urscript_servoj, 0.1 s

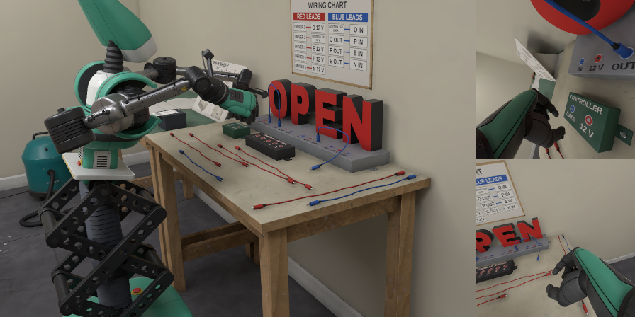R joints 103 139 -71 133 122 -53 36, 343 -412 252, 33 61 -72, 87 -50 -1, 11, tips 15 28 124, 15 66 125, 6 44 74, -10 40 66, -22 39 59. L joints 108 24 -104 67 60 -114 87, 601 263 92, -38 31 -87, -51 -86 -9, 11, tips 15 -28 124, 15 -65 126, 6 -43 75, -10 -40 66, -21 -40 59. Torso joints 176. Base. Camera -260 -1654 578, 40 86 -31, 90 -44 -6
servoj([1.7907, 2.4264, -1.2371, 2.3147, 2.1223, -0.9237, 0.6365]) # right
rq_move(225) # right
set_thumb([0.015, 0.028, 0.124]) # right
set_index([0.015, 0.066, 0.125]) # right
set_middle([0.006, 0.044, 0.074]) # right
set_ring([-0.010, 0.040, 0.066]) # right
set_little([-0.022, 0.039, 0.059]) # right
servoj([1.8764, 0.4194, -1.8096, 1.1780, 1.0526, -1.9907, 1.5269]) # left
rq_move(225) # left
set_thumb([0.015, -0.028, 0.124]) # left
set_index([0.015, -0.065, 0.126]) # left
set_middle([0.006, -0.043, 0.075]) # left
set_ring([-0.010, -0.040, 0.066]) # left
set_little([-0.021, -0.040, 0.059]) # left
set_torso([0.176])
set_base([0.000, 0.000, 0.0000])

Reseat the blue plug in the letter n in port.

servoj([1.7906, 2.4250, -1.2387, 2.3126, 2.1226, -0.9236, 0.6351]) # right
rq_move(224) # right
set_thumb([0.015, 0.029, 0.124]) # right
set_index([0.016, 0.066, 0.126]) # right
set_ring([-0.010, 0.040, 0.065]) # right
set_little([-0.021, 0.039, 0.059]) # right
servoj([1.8761, 0.4171, -1.8099, 1.1753, 1.0524, -1.9909, 1.5261]) # left
rq_move(224) # left
set_index([0.015, -0.065, 0.125]) # left
set_little([-0.022, -0.040, 0.059]) # left
set_base([0.000, -0.042, -0.0001])
